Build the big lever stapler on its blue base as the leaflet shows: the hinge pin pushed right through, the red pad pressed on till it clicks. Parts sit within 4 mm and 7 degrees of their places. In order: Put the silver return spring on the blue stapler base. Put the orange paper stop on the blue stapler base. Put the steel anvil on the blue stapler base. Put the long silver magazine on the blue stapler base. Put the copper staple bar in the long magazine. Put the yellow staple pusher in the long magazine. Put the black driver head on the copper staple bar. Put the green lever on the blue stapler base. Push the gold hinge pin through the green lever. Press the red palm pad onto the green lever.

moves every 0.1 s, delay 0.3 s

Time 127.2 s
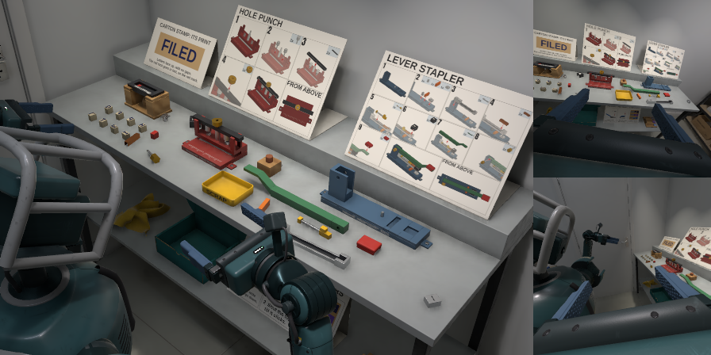C535 R482652430436507577576488564110e519716357 L390657528576529558561498421110e318709488

hold
R501499500499503499500 L502507506499499501500
R504499500496507498500 L505518514498497503500
R506498499494510497500 L507528523497496505500
R507498499492513496500 L509534531496494506495
R508498499490515495500 L511535536495493506500
R508498499490515495500 L513534538494493507494e498489506
R509498499490515496500 L513532540493492507500e501483515
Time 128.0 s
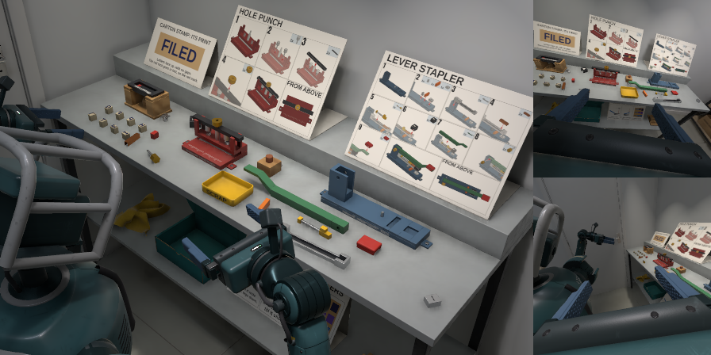C535 R484652430445515583582489556110e521711353 L393666536572535560565498424106e317710486

R509499499490515497500 L514530542493491507492
R509500498490515498500 L514527544492491507500
R510501497490515498496 L514525546492491508490
R510502497490515499500 L515522547492491507500
R510503497490515499496 L516519548491491507489
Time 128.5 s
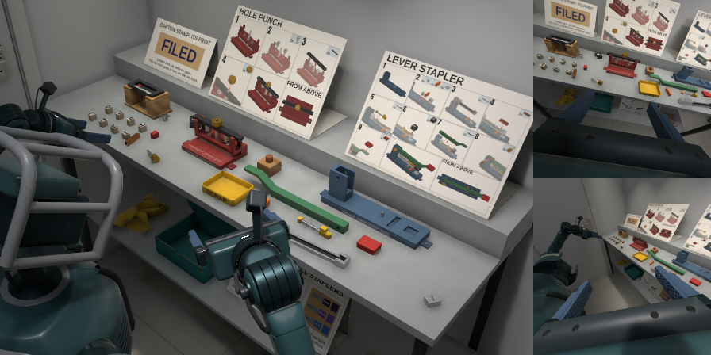C535 R489651429474537590595492530110e522693344 L400685560555553564576498435091e318700494

R511504496490515500500 L516516549491490507500e531483544
R512506495490515500496 L516514549491490507487
R512508494489515501500 L516511549491490506500
R512509493489515501495 L516510550490490506484
R512511493489515502500 L516508550490490505500
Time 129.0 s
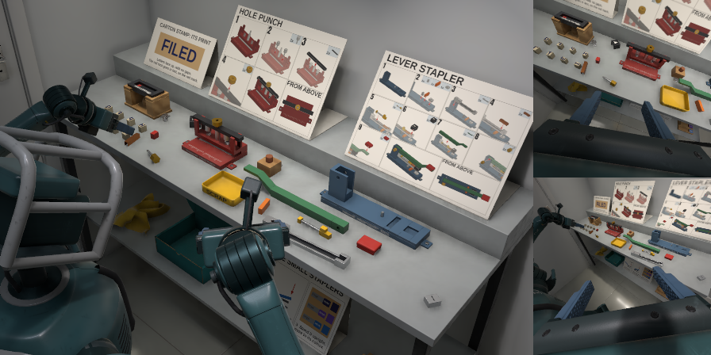C535 R495653427500553585600494504100e521681341 L408695586537570561586499449062e331689515

R513514493490515503494 L517506550490490505486
R514516491490515503500 L516505547490490505500
R515518489490515503491 L515504543491491504495
R516521488490514504500e496496492 L512503534493493503500
R517524487490514505489e494496487 L508502523496495502500
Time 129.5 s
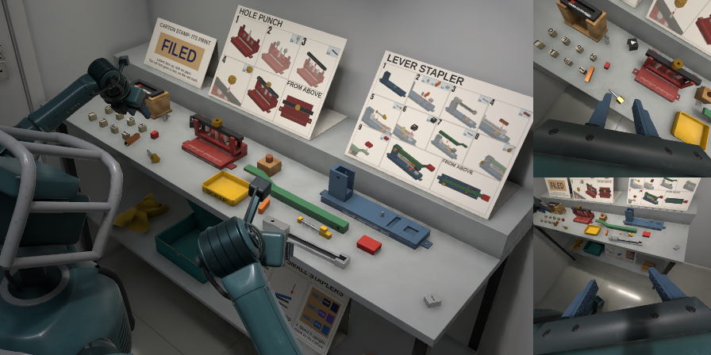C535 R502660423519569569597496477089e520674341 L416700612519584551594500465036e359684534

R518529484491515506500e494502485 L505500513498497501500
R519533482491515506485e495508485 L502499505
R521538480491514506500
R521541479492514506484
R520542479493513506500
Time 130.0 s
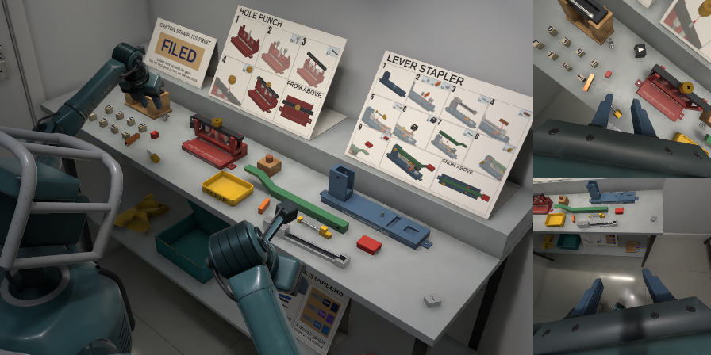C535 R511674415528583549588498452060e518675334 L419701623513588545596500472032e377680539

R518540480494510506493
R515532484496508504500
R510522489497506503500
R505512494
R503504498
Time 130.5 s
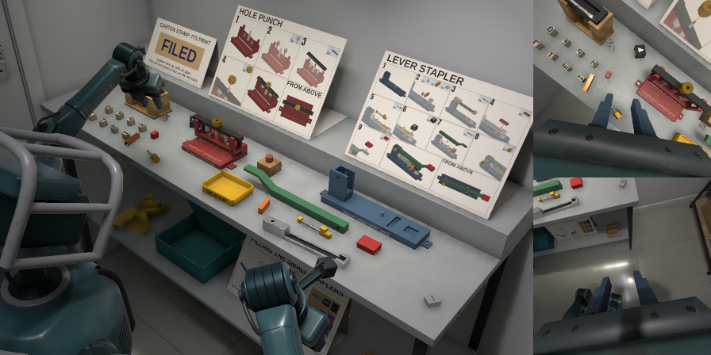C535 R521695405528590532576500435040e513683323 L419701623513588545596500472032e377680539

hold
hold
hold
B503500502
B511500506
B522501511
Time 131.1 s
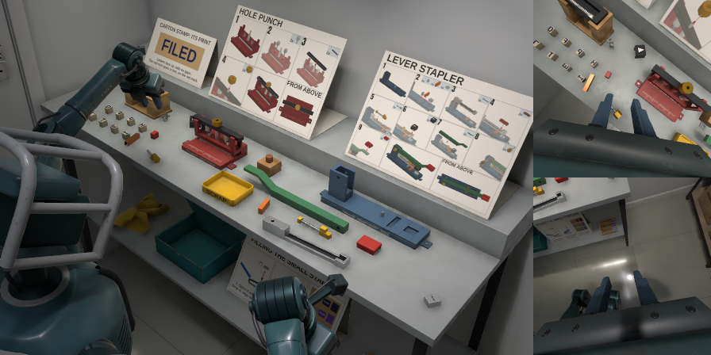C535 R522698403527591530574500433040e512684322 L419701623513588545596500472032e377680539

R501501501 B534502516
B544502521
B551502526
B557503529
B563504532
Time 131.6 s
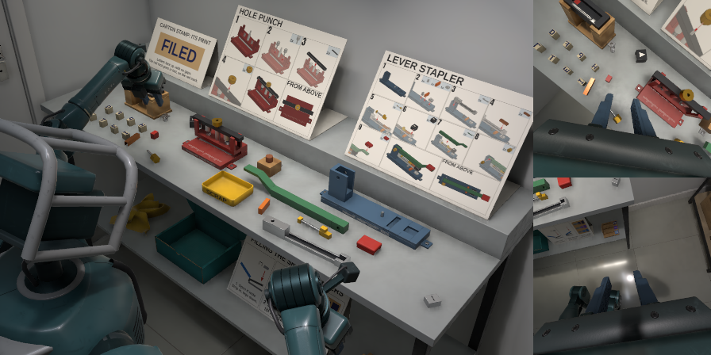C535 R529698411527591531576500435040e522684330 L420700628512588546597500475032e380680542

B566504534
B567504534
B565503533
B562503531
B558503529
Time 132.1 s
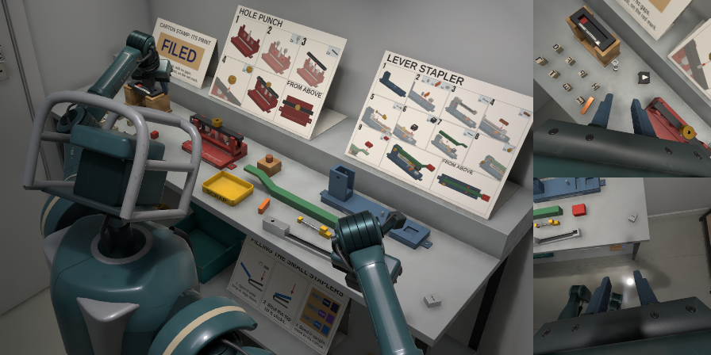C535 R556698448522591534584500445040e563684370 L421701649506588547599500488032e392680561

B552503526
B544502523
B534502518
B523501512
B512500506
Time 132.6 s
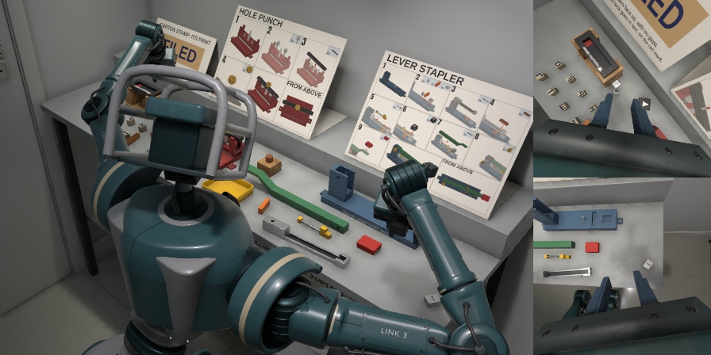C535 R577698483518591536589500455040e590684404 L420701668501588547600500499032e401680576

hold
hold
hold
R500500500
hold
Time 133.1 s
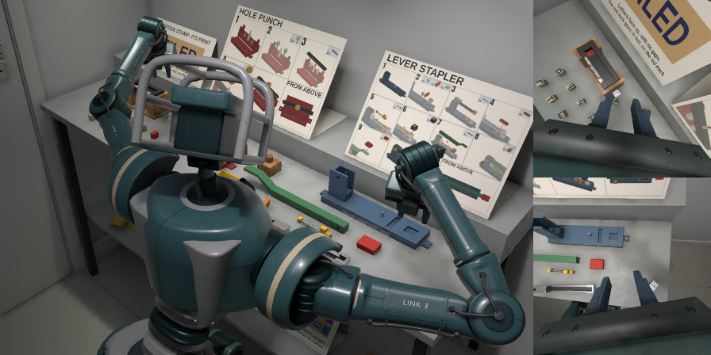C535 R581698493517591537591500457040e595684412 L418701673499588547600500502032e402680580

hold
L500509500
L500519499
L499524499
L500523499
L500518499
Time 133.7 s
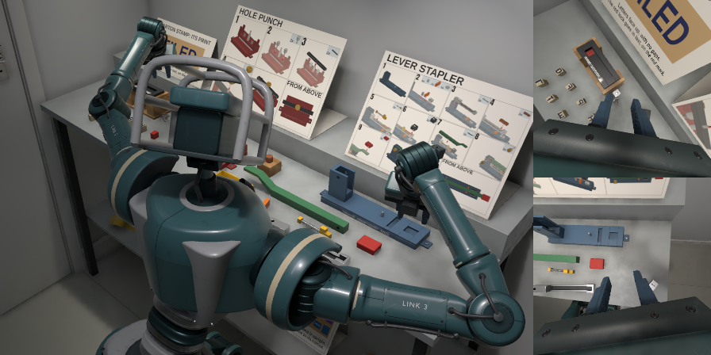C535 R581698492517591537591500457040e595684412 L418703673499588547600500502032e400682579

L500512499
L500505500
L500502500
hold
hold
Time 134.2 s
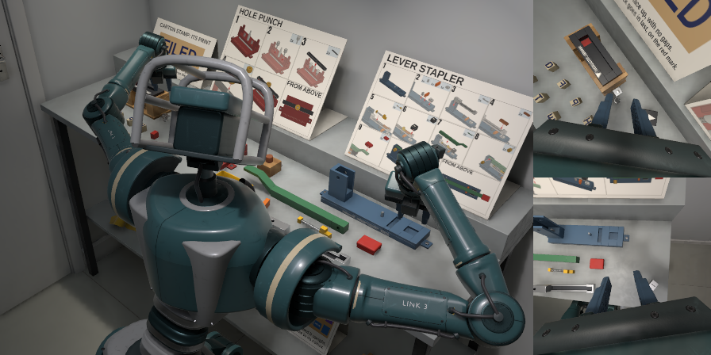C535 R581698492517591537590500457040e595684412 L418712672499588547600500502032e398685578

hold
L500513500
L499527501
L499537501
L499540501
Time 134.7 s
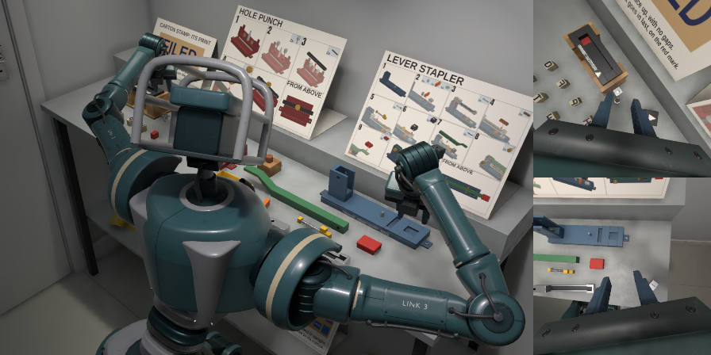C535 R581698492517591537590500457040e595684412 L418715672499588547600500502032e397685577

L499538501
L500534501
L500526500
L500517500
L500508500
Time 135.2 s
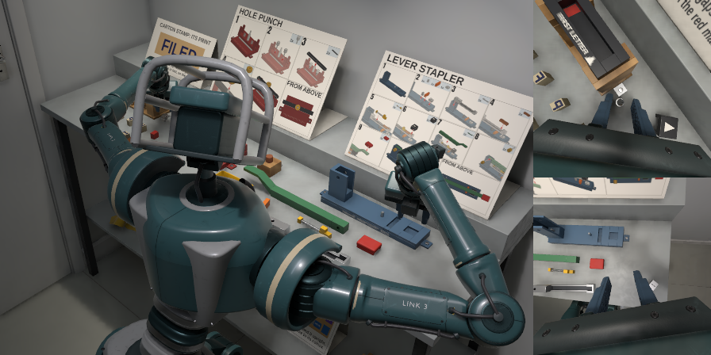C535 R581698492517591537591500457040e595684412 L418733673499588547600500502032e395689576

hold
L500500499499500500500
L500500500499500500467
hold
hold
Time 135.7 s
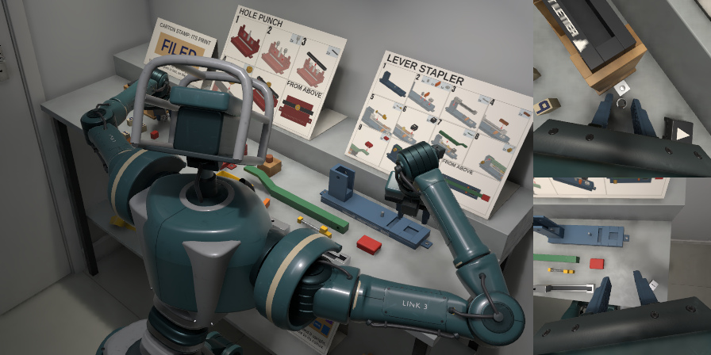C535 R581698492517591537590500457040e595684412 L417739673499588547600500502032e395691576

hold
hold
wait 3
L500485499
L501469499
L504457496500501500500
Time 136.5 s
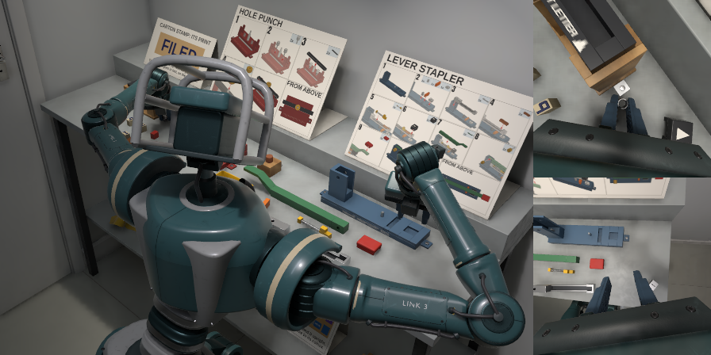C535 R581698492517591537591500457040e595684412 L418739673499588547600500502015e395691576

L509453493500502500500
L515453488500504500500
L522457482500505500500
L529466475500506500500
L535476471500508500500
